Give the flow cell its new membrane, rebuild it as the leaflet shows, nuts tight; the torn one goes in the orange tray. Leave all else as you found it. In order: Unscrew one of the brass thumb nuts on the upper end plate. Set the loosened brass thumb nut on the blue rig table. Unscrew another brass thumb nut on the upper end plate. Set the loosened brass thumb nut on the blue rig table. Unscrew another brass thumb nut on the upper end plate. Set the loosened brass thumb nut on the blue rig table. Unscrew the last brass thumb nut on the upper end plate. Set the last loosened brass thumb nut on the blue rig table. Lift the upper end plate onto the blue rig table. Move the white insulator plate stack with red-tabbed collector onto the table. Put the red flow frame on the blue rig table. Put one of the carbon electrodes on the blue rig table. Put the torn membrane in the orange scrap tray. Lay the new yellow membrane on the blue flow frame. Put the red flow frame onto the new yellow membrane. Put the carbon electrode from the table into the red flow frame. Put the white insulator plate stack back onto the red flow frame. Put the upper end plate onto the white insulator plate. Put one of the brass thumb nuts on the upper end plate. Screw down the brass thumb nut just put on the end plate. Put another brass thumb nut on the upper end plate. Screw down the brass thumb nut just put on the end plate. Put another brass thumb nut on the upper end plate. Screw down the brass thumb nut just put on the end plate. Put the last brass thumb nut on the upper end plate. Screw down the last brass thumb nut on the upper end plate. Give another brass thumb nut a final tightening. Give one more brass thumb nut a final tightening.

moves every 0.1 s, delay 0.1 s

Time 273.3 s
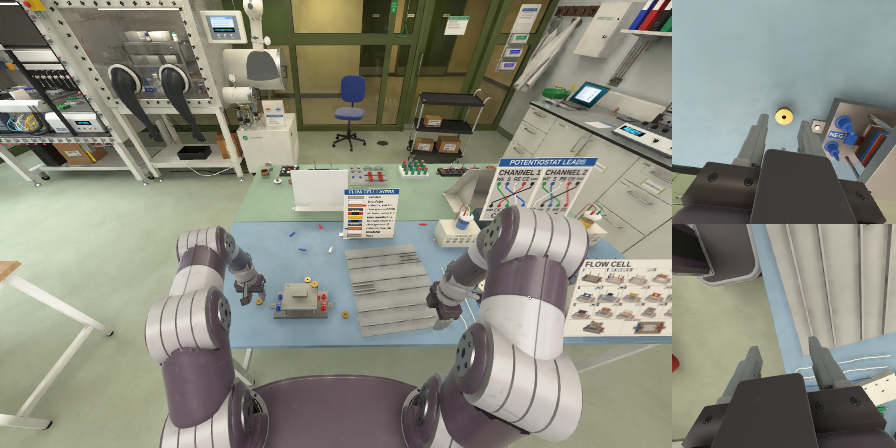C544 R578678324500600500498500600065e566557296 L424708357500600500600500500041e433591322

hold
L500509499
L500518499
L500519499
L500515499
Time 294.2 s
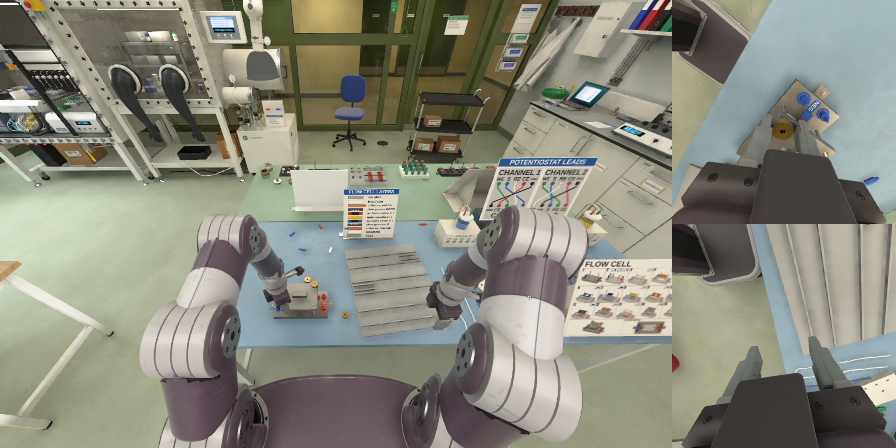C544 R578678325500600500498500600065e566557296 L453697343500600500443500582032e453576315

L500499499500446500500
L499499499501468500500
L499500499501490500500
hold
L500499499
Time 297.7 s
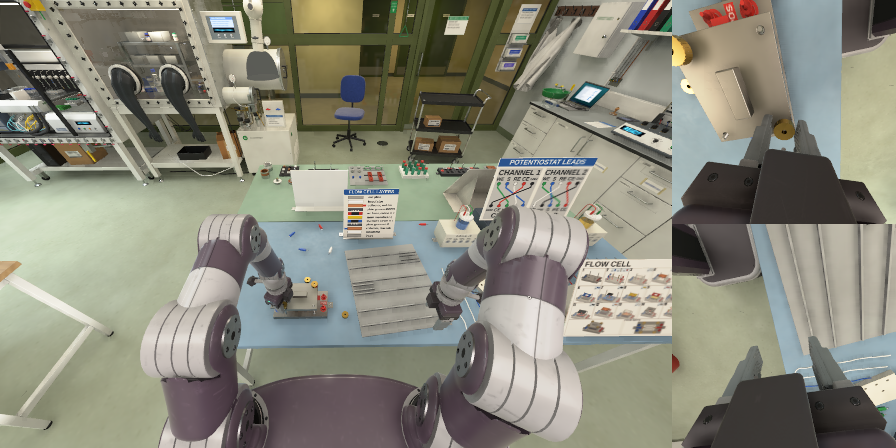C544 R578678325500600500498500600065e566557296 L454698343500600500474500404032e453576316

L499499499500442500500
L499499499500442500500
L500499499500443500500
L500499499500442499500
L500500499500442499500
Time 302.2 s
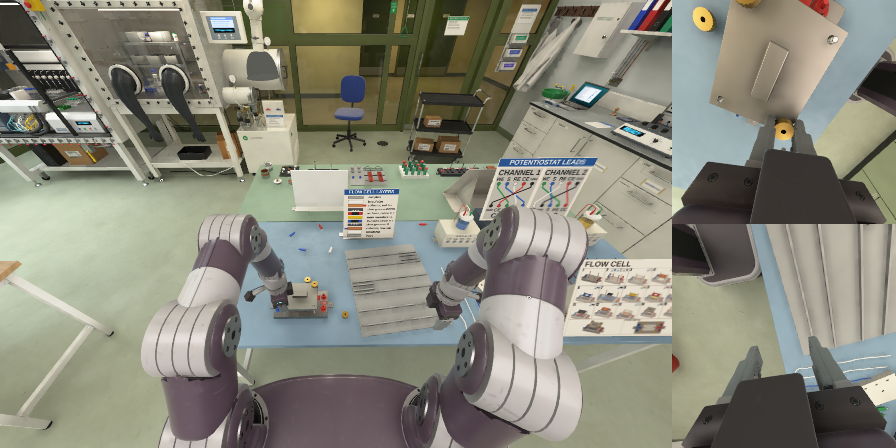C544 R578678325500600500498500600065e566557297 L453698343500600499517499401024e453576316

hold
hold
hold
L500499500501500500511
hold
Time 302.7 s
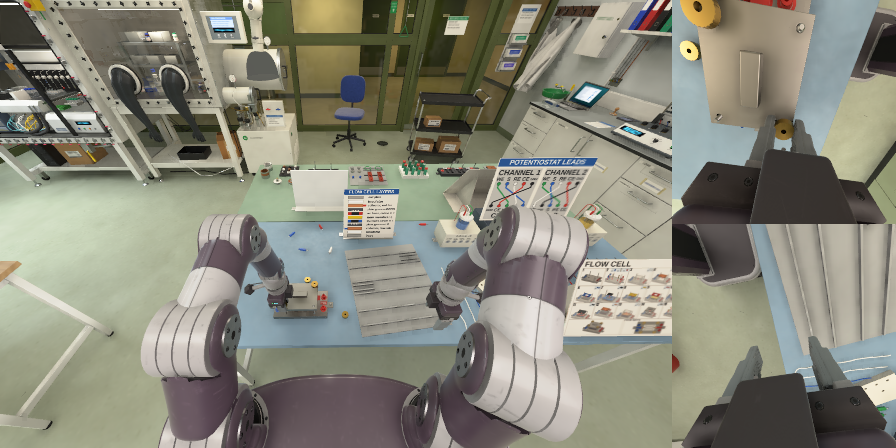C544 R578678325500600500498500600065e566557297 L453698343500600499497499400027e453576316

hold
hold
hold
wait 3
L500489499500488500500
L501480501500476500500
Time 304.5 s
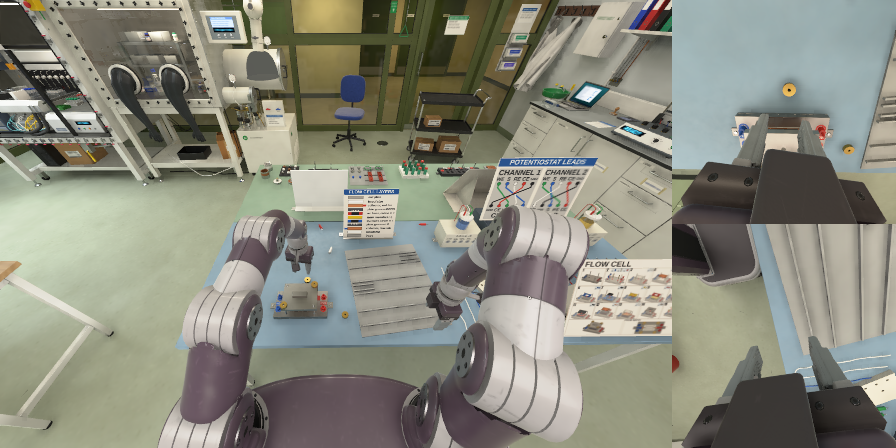C544 R578678324500600500498500600065e566557296 L469691378499600499600501492041e462588326

L500540503502499500500
L499531500502500500500
L499516499
hold
hold
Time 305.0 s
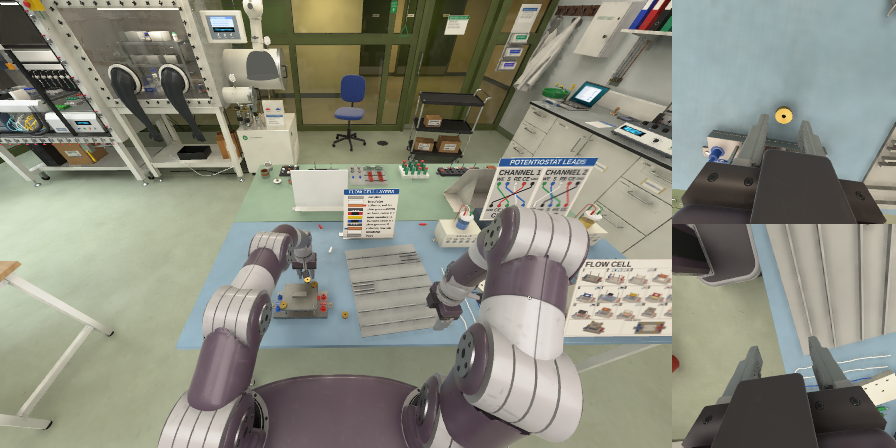C544 R578678324500600500498500600065e566557296 L470708381500600500600500501041e463604330

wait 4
L499499499
hold
hold
L499509499
L499519499
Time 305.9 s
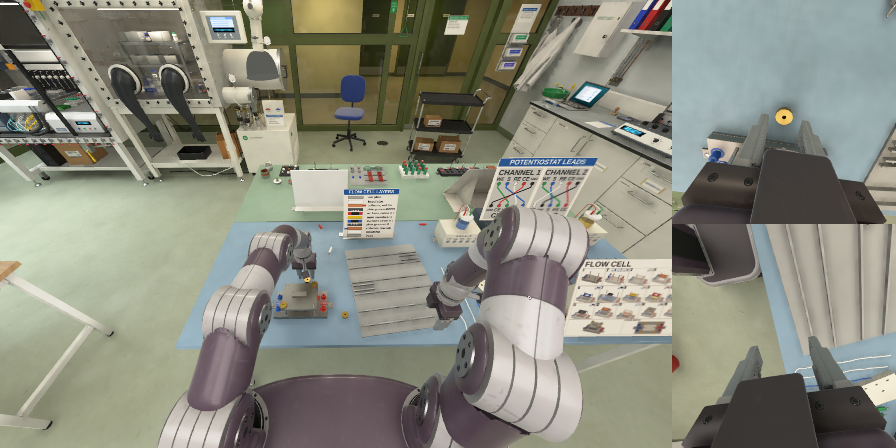C544 R578678324500600500498500600065e566557296 L470708382500600500600500500041e463603330

L499520498
L500516499
L500509499
hold
hold
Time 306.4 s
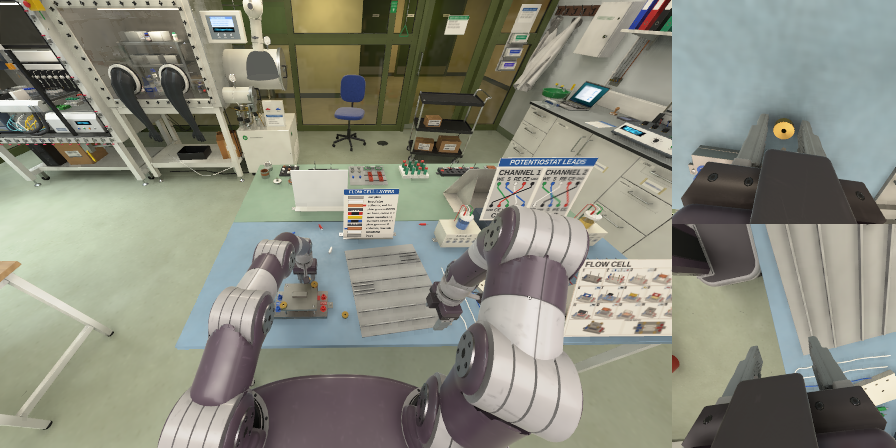C544 R578678324500600500498500600065e566557296 L470717381500600500600500500041e463611331

hold
L499499498500500500479
hold
hold
hold
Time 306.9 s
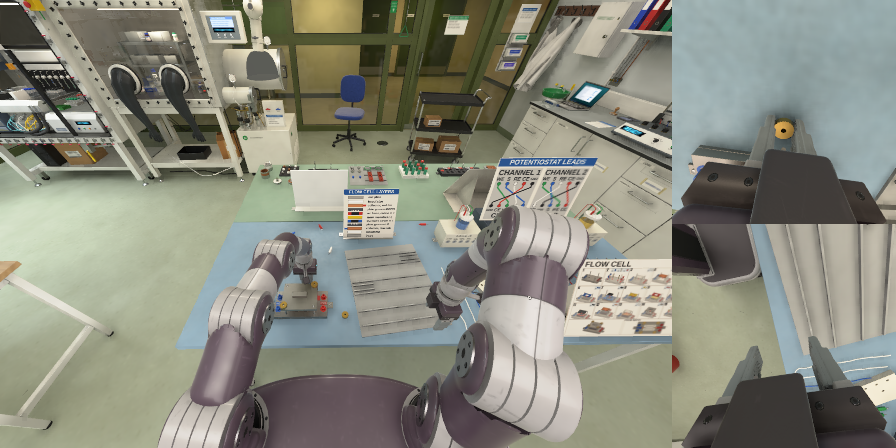C544 R578678324500600500498500600065e566557296 L470717381500600500600500500024e463611331

hold
L500499499500500500495
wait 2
L499492499
L499486499
L500482499
L500479499
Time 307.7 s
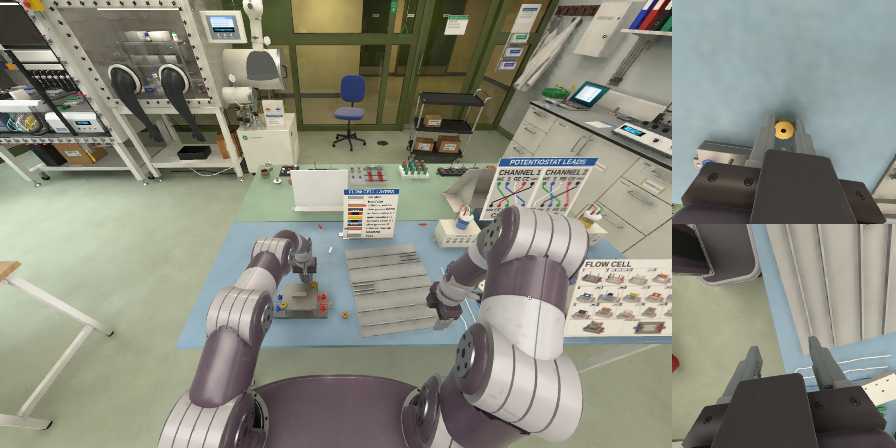C544 R578678324500600500498500600065e566557296 L470714381500600500600500500024e463609331

L499469499
L499459499
L498455497500498500500
L495456494499493500500
L493471492499475499500
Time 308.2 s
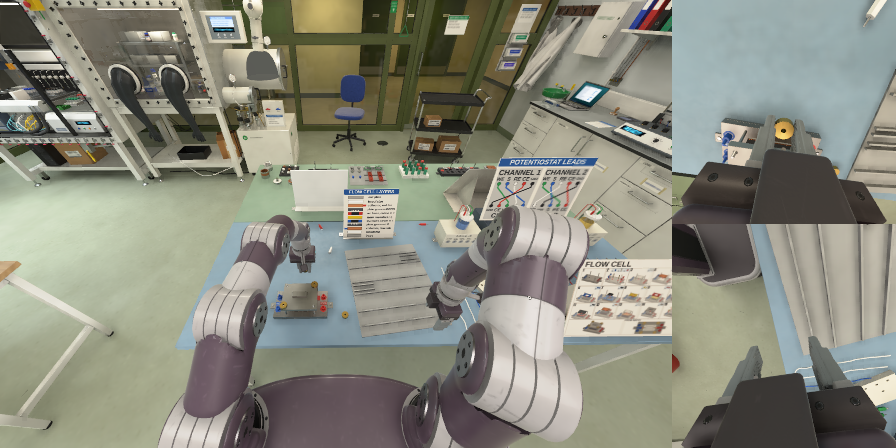C544 R578678324500600500498500600065e566557296 L469694381500600501600500503024e462593328

L492487491499457499500
L490496490500449500500
L488498488500448500500
L488498487500449499500
L488498487500448499500
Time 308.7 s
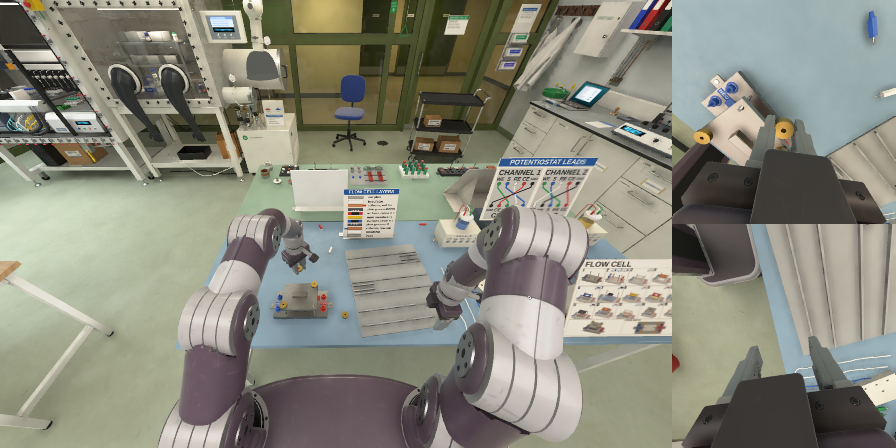C544 R578678324500600500498500600065e566557296 L464688376500600500564500577024e460584324

L488499487500448500500
L488499487500448500500
L488498487500448500500
L489498488500448500500
L489499488500448500500
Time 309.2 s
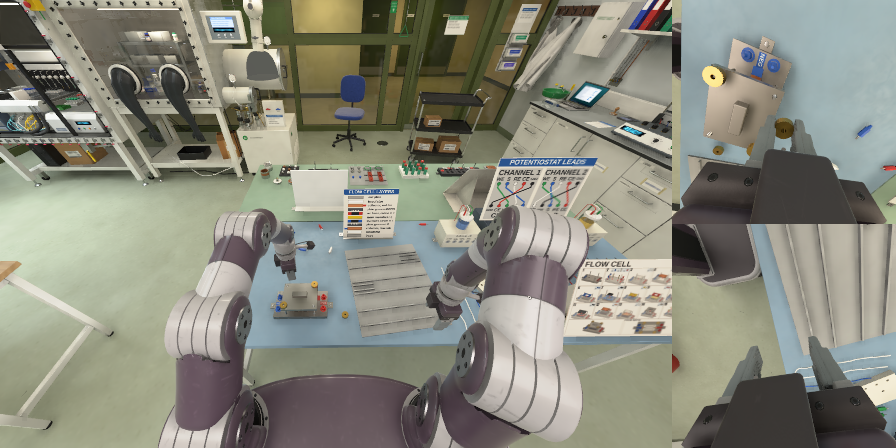C544 R578678324500600500498500600065e566557296 L458688369500600501470499595024e456580322

L489501488500450499500
L490507490500458499500
L492512491500468500500
L496511494500476501500
L499507498500481500500
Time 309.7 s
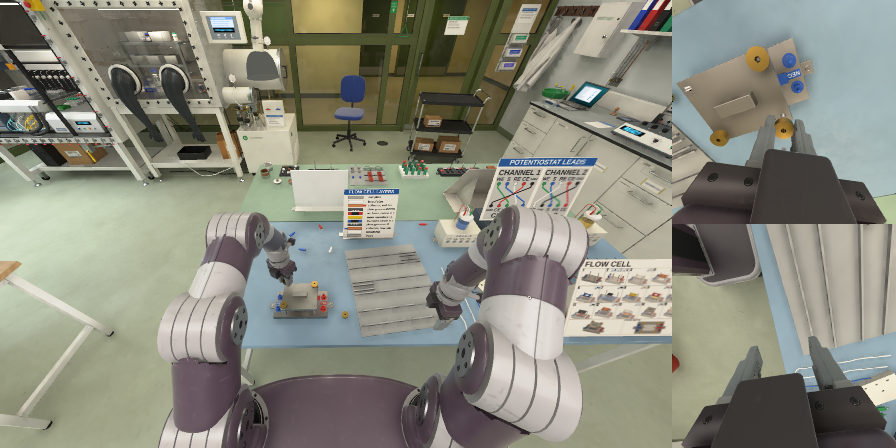C544 R578678324500600500498500600065e566557296 L453692364500600500411500546024e453579321

L500503499500489500500
hold
hold
hold
L500501500
L500503500
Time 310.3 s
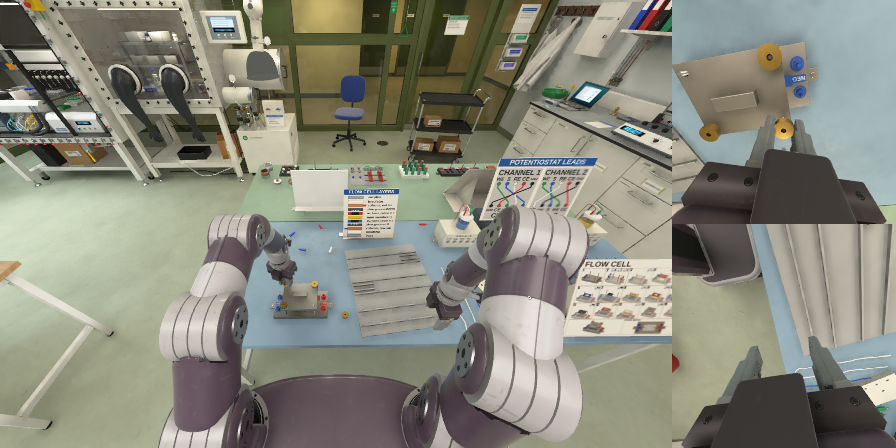C544 R578678324500600500498500600065e566557296 L453693364500600500406500533024e453581321

L500504499
L499504499
L499504499
L499504499
hold
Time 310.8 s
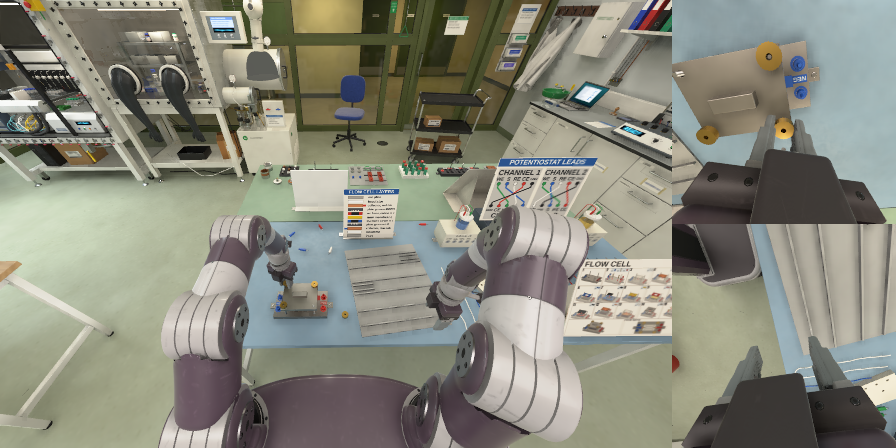C544 R578678325500600500498500600065e566557297 L453696364500600500406500534024e453582322

L499500500
hold
hold
L499501500500524500504
L499501500500549500500
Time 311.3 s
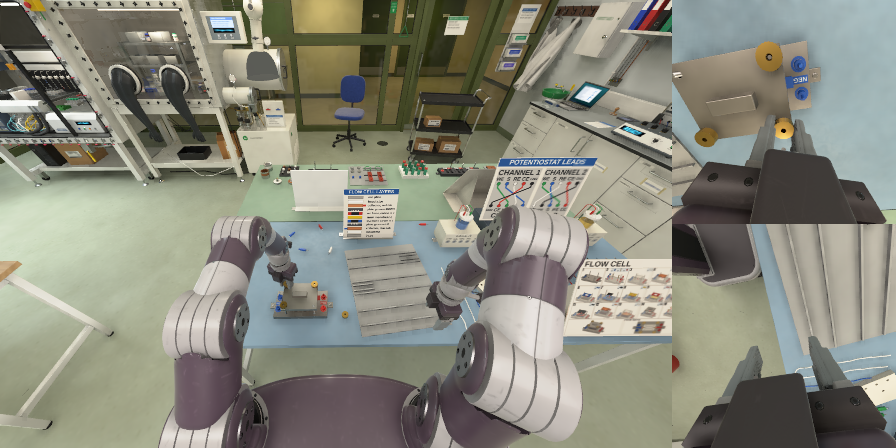C544 R578678325500600500498500600065e566557297 L453696364500600500406500534024e453583323

L499501500501557500500
L498501500500559500500
L498501500500558500500
L498501500501558500500
L498501500501558501500
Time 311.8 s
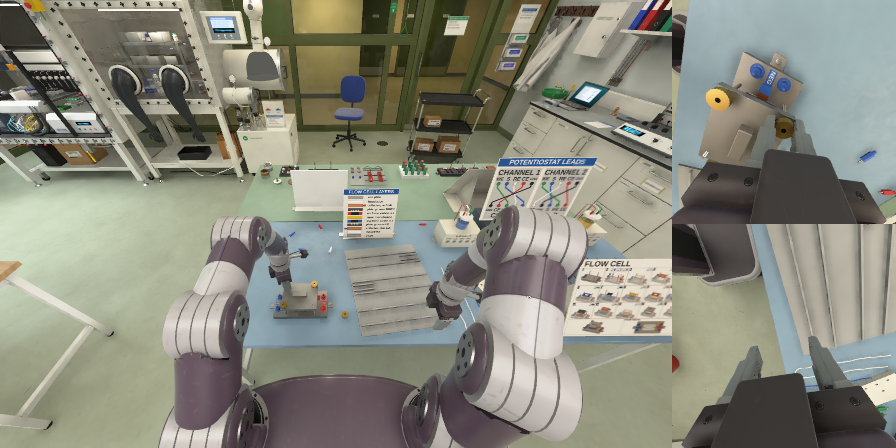C544 R578678325500600500498500600065e565557297 L453696364500600500481500598024e452583323

L498501500500558501500
L498501500500558500500
L498501500500558500500
L498501500500558501500
L498501501501559501500
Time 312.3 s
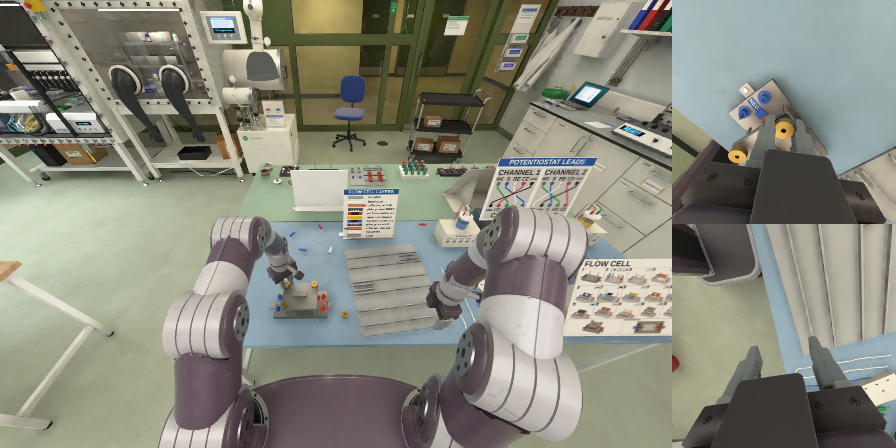C544 R578678325500600500498500600065e566557297 L453697364500600499579500561024e452583323

L499501501501558500500
L499501501500558501500
L499501501501559501500
L499501501501558500500
L499501501501558501500
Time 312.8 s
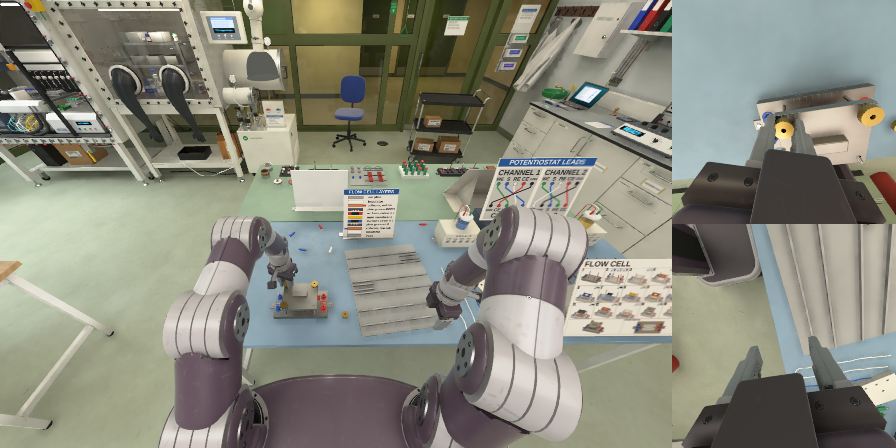C544 R578678325500600500498500600065e566557297 L453697364500600500590500456024e453583323

L499501501501559501500
L499501500500558500500
L499501500501559500500
L499501500501558501500
L499501500501558501500
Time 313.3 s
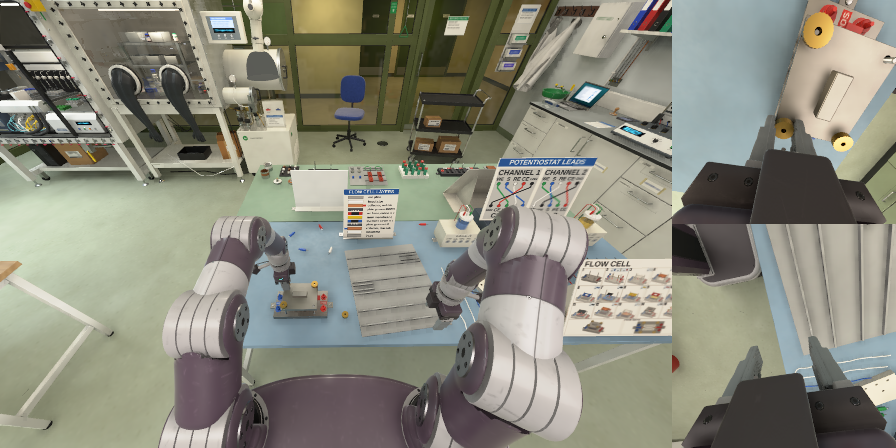C544 R578678325500600500498500600065e566557297 L453697364500600500500500400024e453583323

L499501500501559500500
L499501500500550500510
L499501500500509500509
L499501500501465500500
L500499499501446500500
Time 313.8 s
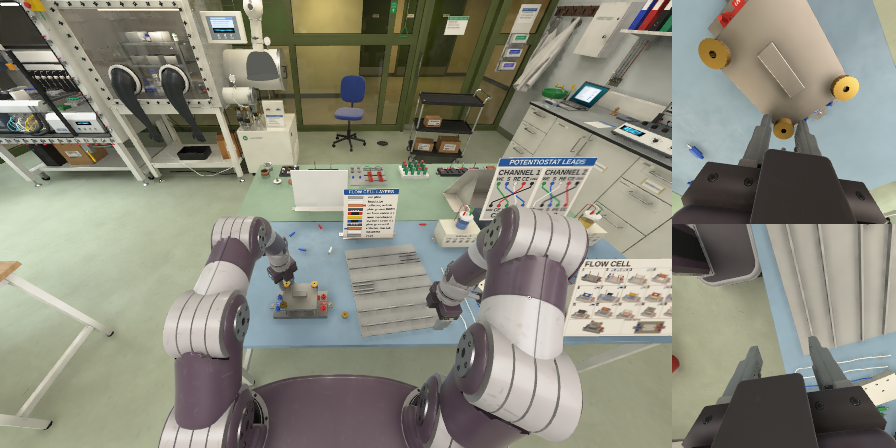C544 R578678325500600500498500600065e566557297 L453697364500600499429499429033e453584323

L500498498500442500500
L500498499500442500500
L500499499500442500500
L500500499500442499500
L499500499500442499500
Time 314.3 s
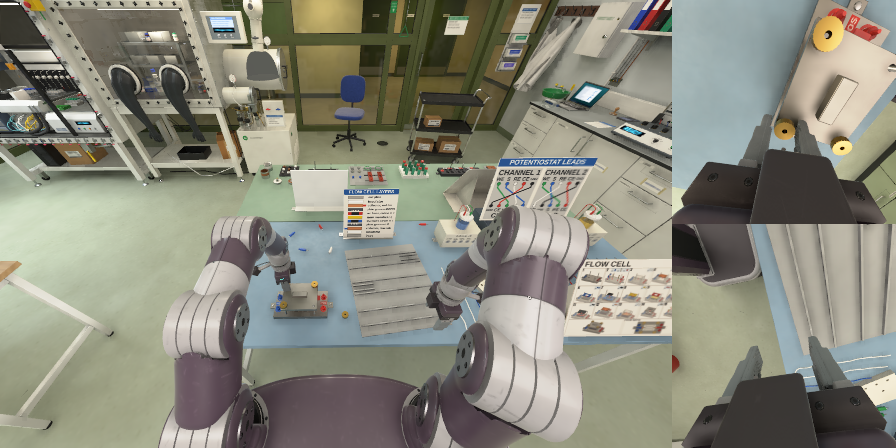C544 R578678324500600500498500600065e566557296 L453697364500600500529500404033e453583323

L499499499500443500500
L500499499500442500500
L500499499500443500500
L500499499500443500500
L500499499501442500500
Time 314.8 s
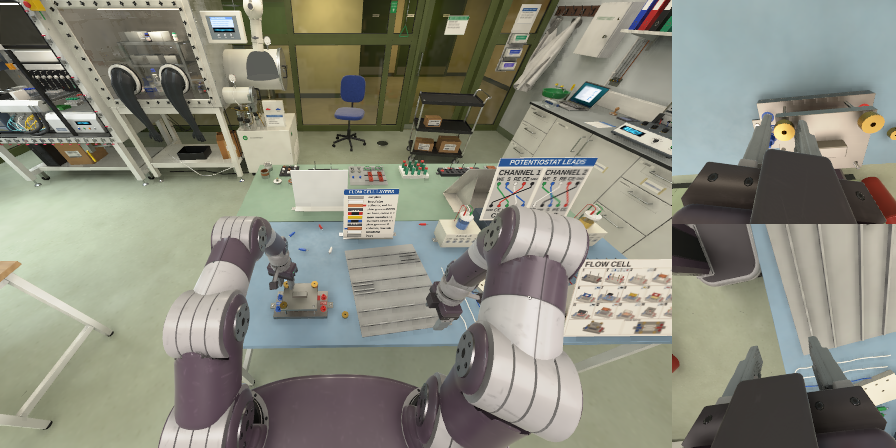C544 R578678324500600500498500600065e566557296 L453697364500600500599500484033e453583323

L499499499501443499500
L499499499500442499500
L500500499500442499500
L500500499500442500500
L500499499500443500500
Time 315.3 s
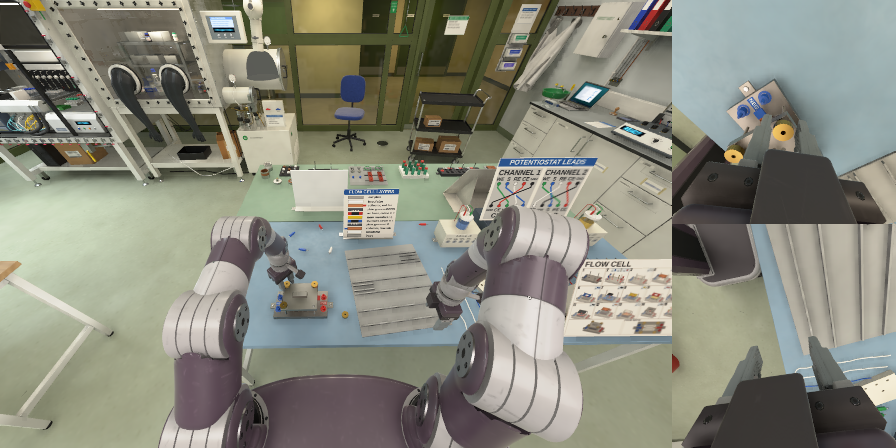C544 R578678324500600500498500600065e566557296 L453697364500600500558500581033e453583322

L500499499500442499500
L500499499501442499500
L499499499501442500500
L499499499500443500500
L500499499500442500500
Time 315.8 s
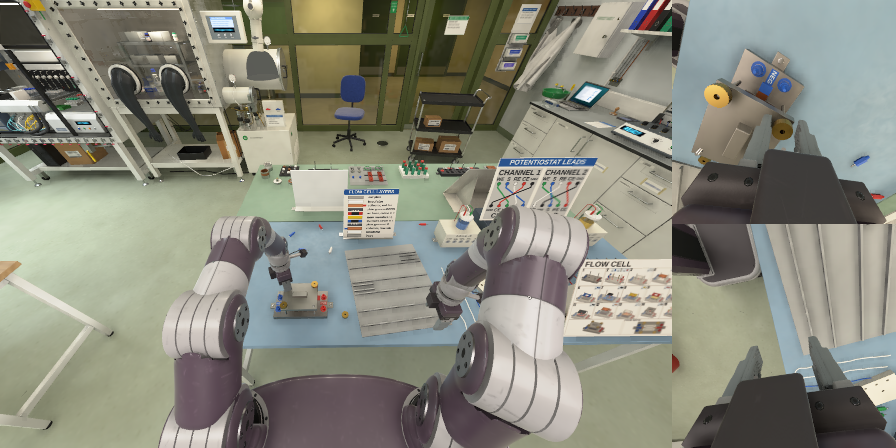C544 R578678324500600500498500600065e566557296 L453697364500600500453500588033e453583322

L500499499500446500500
L500499499500467500500
L500499499500489500500
hold
hold
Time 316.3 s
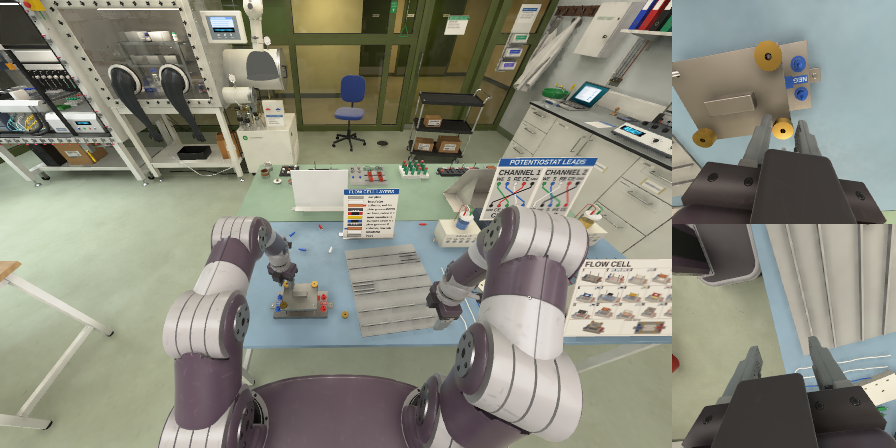C544 R578678324500600500498500600065e566557296 L453697364500600500406500533033e453583322

L499500499501526500487
L499500499501550500500
L499499500500557500500
L499499500500558500500
L499499500500558500494
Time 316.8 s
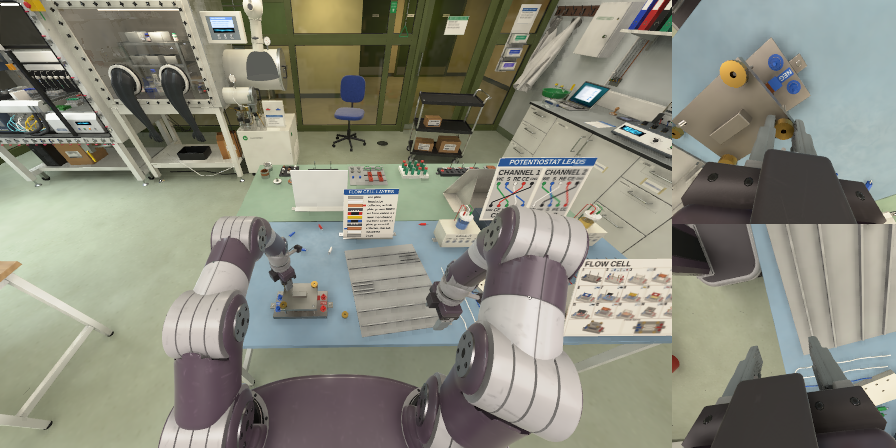C544 R578678325500600500498500600065e566557297 L453697364500600500441500580025e453583323

L498499500500558500500
L498499500500558501500
L498499500501558501500
L498499500500558500500
L499499500500558500500
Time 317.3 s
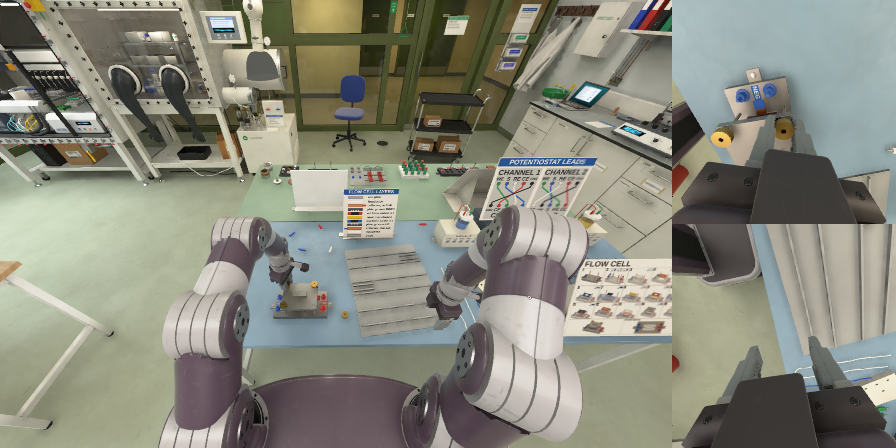C544 R578678325500600500498500600065e566557297 L453697364500600500546500589024e452583323

L499499500501558501500
L499499500501557501500
L499499500500558500500
L499499500500557501500
L499499501500558501500
